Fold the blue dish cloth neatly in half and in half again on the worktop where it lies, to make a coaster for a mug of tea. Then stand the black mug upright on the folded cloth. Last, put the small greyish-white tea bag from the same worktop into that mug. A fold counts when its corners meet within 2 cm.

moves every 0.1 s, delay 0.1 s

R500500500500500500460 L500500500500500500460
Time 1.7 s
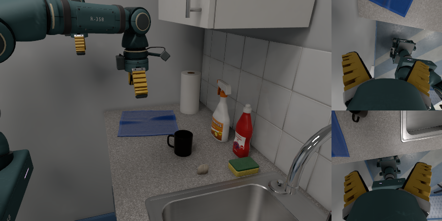C524 R477558420500600500529500404087e414511364 L406545509500600500529500404087e332500468

R497505506500497500460 L503506504500497500460
R494512517500492500460 L507516509500491500460
R489522530500485500500 L513528517500485500500
R485530540500480500500 L518538524500480500460
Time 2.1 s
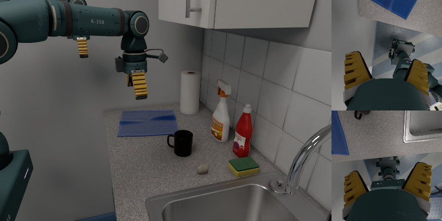C524 R474563426500600500540500408087e414512367 L409551513500600500540500408063e336501470

R483533545500478500500 L520543527500477500473
R482535547500476500500 L520545527500475500500
R482534547500476500460 L520545527500475500500
R482534546500477500478 L521545527501475499500
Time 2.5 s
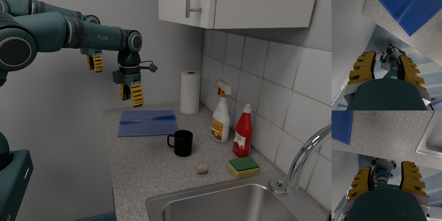C524 R466577446500600499568500427049e417518378 L417570524499600499569500428037e349506478

R482534546501477500500 L521545528501475499500
R482535547501476500500 L521546528500475500500
R483536546501476500500 L521546528500475500500
R482537546500476500500 L521547527501474500500
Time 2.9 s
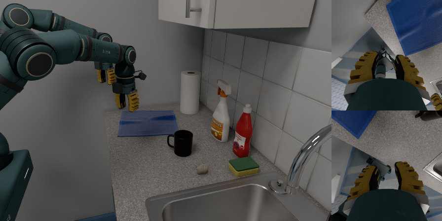C524 R459592465500600500589500455036e419529392 L426590536499600499591500458037e363515486

R483537544500475500500 L520545526501474499500
R482539543500474500500 L519545525501475499500
R486538537501479500500 L517541522501480499500
R488536532501485500500 L514537519500487500500
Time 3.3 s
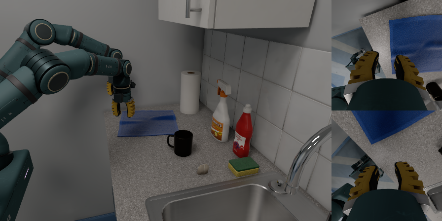C524 R452608483499600499599501488036e419543407 L434608546500600500600500491037e376527493

R490535527501488499500 L513535517500491500500
R490535525500490499500 L512536517501492500500
R491533521500492500500 L511533514501492499500
R493530516500493500500 L509528512500494499500
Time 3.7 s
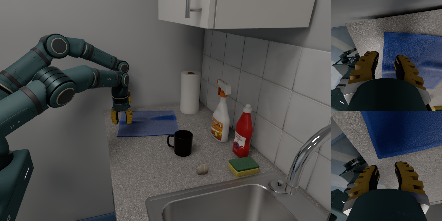C524 R447623494500600499600500504036e416557417 L439624553500600500600500504037e384541499

R497520510501495500500 L506518507500496499500
L503509503
R500501501
hold
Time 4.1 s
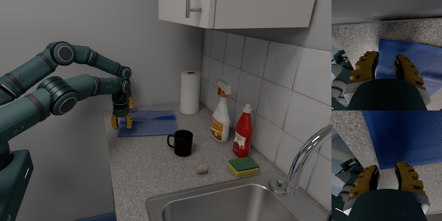C524 R446628497500600500600500508036e415562420 L441628555500600500600500508037e386545500

hold
R500507500 L500506501
R499516500 L499516502
R499522501 L498522502
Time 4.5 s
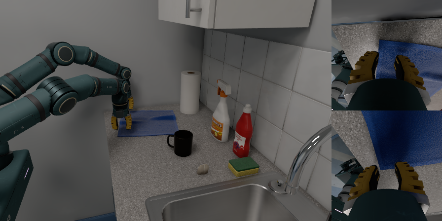C524 R446631497500600500600500508036e415564420 L440631556500600500600500508037e387547501

R500521501 L499521502
R500514500 L499513501
L500505500
L499503500
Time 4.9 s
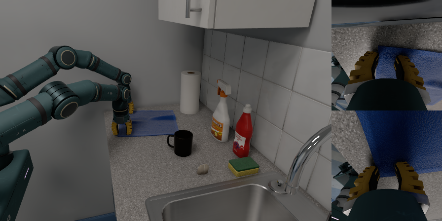C524 R446637497500600500600500508036e415567421 L440637556501600500600499508036e388550502

L500503500500500501500
R500503500499500500490 L500502500500500501490
R499503500499500500490 L499502500500500501490
R498503500500500501490 L497503500500500500490
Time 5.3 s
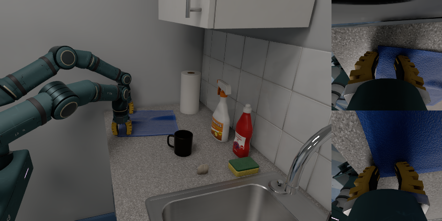C524 R446637497501600500600499508032e415567421 L440637556500600500600500508034e388550502

R496503500500500501490 L497503500500500500490
R496503500500500501490 L496503500500500501490
R496503500500500500490 L496503500499500501490
R496503500500500501490 L496503500499500501490
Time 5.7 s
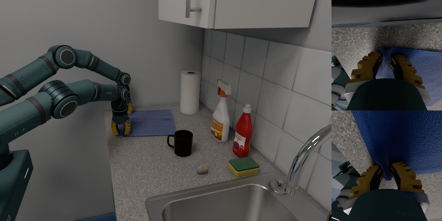C524 R445637497501600500600499508017e415565421 L439637556501600500600499508018e387549502

R497503500499500501491 L497503500500500501491
R498503500499500501493 L498502500500500501493
L499502500500500500495
hold
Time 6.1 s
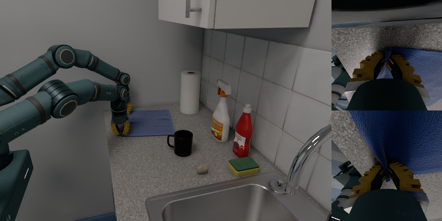C524 R444637497500600500600500508006e415565421 L439637556501600500600499508006e387549502

L499502500
hold
R498497500500500500490 L498496500499500501490
R497488499 L497487499
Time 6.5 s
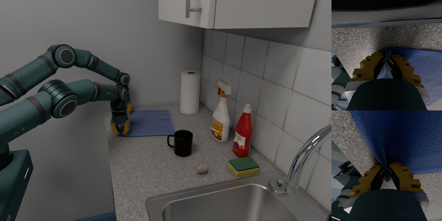C524 R444637497500600500600500508003e415565421 L438636556500600500600500508003e387548502

R493479495 L494480495
R487475490 L488476490
R480475485 L482475485
R475477482 L477476483
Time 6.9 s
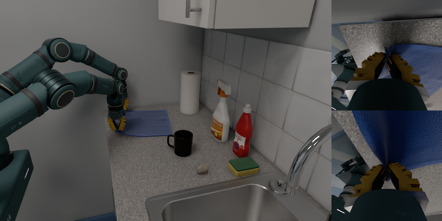C524 R439627493501600500600499508002e415552416 L434627552500600500600500508003e382538499

R474477480 L475478481
R474478479e498465479 L475478480
R476480481e497471481 L477479482
R480483484 L480482485
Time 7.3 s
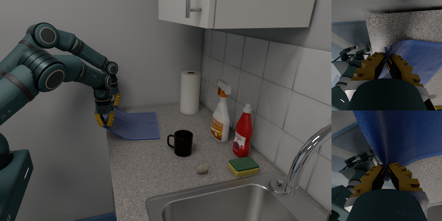C524 R428618484501600500600499508002e413537408 L423618544500600500600500508003e372524493

R486488490 L487489490
hold
hold
hold
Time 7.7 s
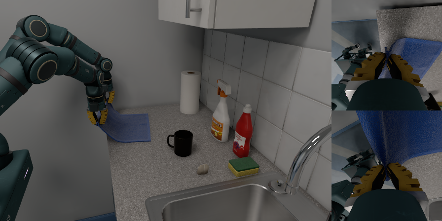C524 R425615482501600500600499508002e412533405 L420615541500600500600500508003e369521491

hold
hold
hold
L500500500
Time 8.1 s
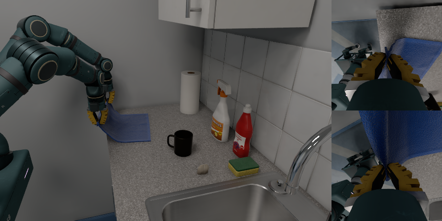C524 R425615482500600500600500508002e412533405 L420615541500600500600500508003e369521491

R501500500 L501500500
R514499500 L514499500
R530499500501499501500 L530499501500499500500
R543501500502498501500 L542500502500498500500
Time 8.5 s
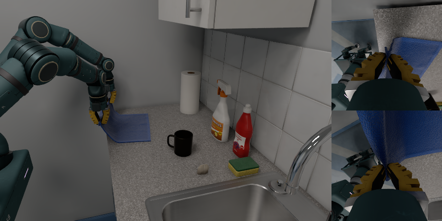C524 R431615482500600500600500508002e415535405 L426615542500600500600500508003e373523491

R546502500502498500500 L547502502500498500500
R545505501501498500500 L545506502501498500500
R543511501501499500500 L543511503
R540518503501499500500 L540518504500499500500
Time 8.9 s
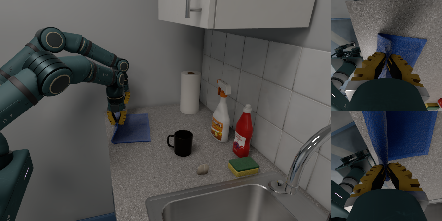C524 R450617482499600502599501511002e421544405 L445617543500600500599500511003e386534492

R536522504 L536522504
R530523504 L530523503
R524521503 L524521503
R520521502 L520521502
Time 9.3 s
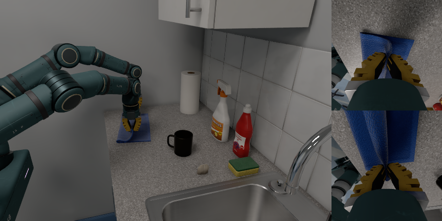C524 R463626484499600503599501512002e425558409 L458626544499600500599501511003e396550494

R517520501501500499535 L516520502500499499535
R510513501 L510513501
hold
L500499500501500500500
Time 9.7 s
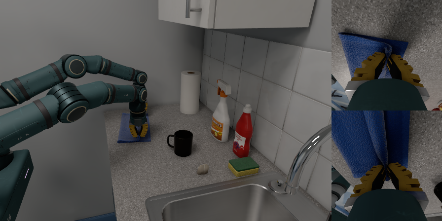C524 R467632484500600504599500512002e426565411 L463632545500600499599500512003e400557494

R500499500
hold
hold
hold
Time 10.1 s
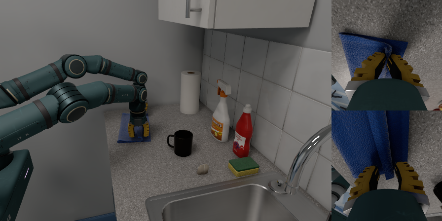C524 R468632484500600504599500512036e426565411 L463632545500600500599500512018e400557494

L500500500
hold
hold
hold
R503487500 L503486501500506500500
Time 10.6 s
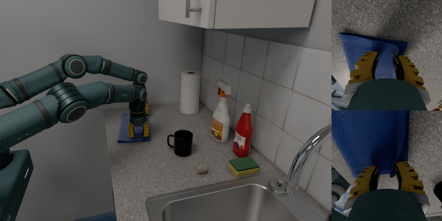C524 R467632484500600504599500512036e426564411 L463632545500600500599500512037e400557494

R506474500500500500497 L505473501500512500504
R509467494500504500500 L502473501500519500500
R511472485499510501500 L497483501500524500500
R516477473499519501500 L495492503500529500500
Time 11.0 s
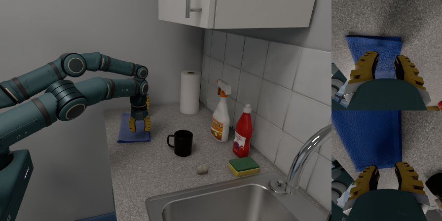C524 R470621482500600504600500507036e426560409 L463623545500600500600500491037e399554494

R518483463499526501500 L496498502500531500500
R520484456500530500500 L495501502500532500500
R520485455500530500500 L494501501500532500500
R519486457499530501500 L493503502500531500500
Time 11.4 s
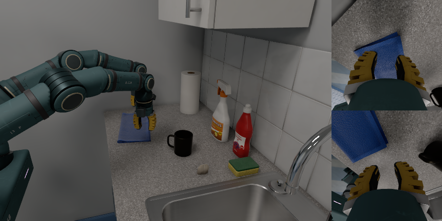C524 R478614467501600503595500470035e430546396 L461622546500600500586500448042e396553496

R520486457499530501500 L493504502500532500500
R520485456499530501500 L492504502500532500500e490497508
R519485457499530501500 L492503502500531500500e490498508
R519485457499530501500 L492504502500530500500e491499508
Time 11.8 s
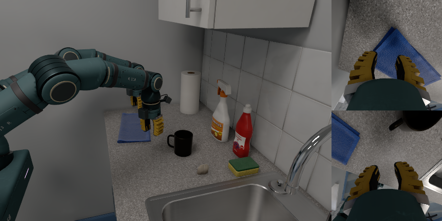C524 R487608448501600502573501432035e432538385 L458623547500600500553500415042e392551499

R520485456499530501500 L493504502500530500500e492498506
R520486458499528500500 L494503501500524500500
R518487461499527500500 L496502501500517500500
R514490469499522500500 L498501501500509500500
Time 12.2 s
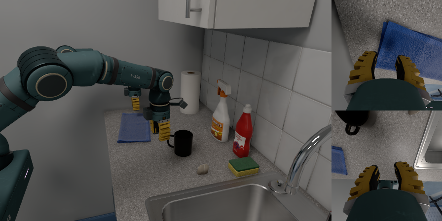C524 R495601430500600500537500407035e432533376 L455625548500600500517500401042e389551501

R510493478500515500500
R506496488500508500500
hold
hold
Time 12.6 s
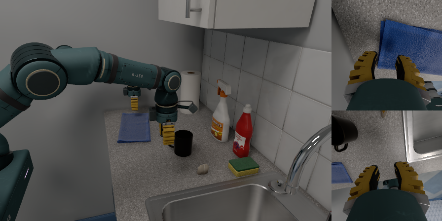C524 R499599422500600500518500402035e432531373 L455625548500600500512500401042e389551501

hold
hold
L500509499
L501518498500501500500
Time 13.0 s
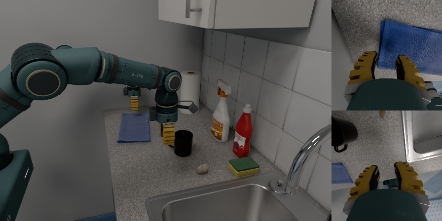C524 R499599422500600500518500402035e432532373 L455625548500600500512500401042e389551501

L501522498500502500500
L502518499500502500500
L501516499
L500513500
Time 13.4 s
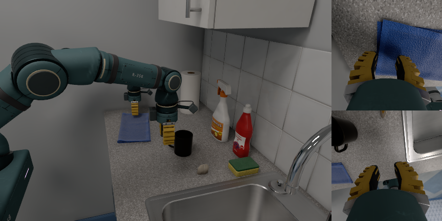C524 R499599422500600500518500402035e432532373 L456633547500600500509500400042e391555502

L500508501
L500504500500500500490
L499502501500500500490
L499502503500500500490
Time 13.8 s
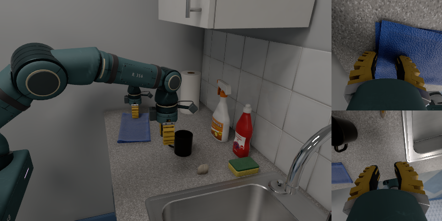C524 R499599422500600500518500402035e432532373 L456636547500600500509500400042e391556502

L499503504
L500503503500500500490
L500503503501500501490
L499503504501500501490
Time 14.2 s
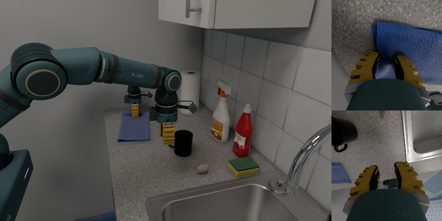C524 R499599422500600500518500402035e432532373 L456636548501600499509499400026e391557502

L499503503500500500490
L499503502500500500490
hold
L500503501501500500490
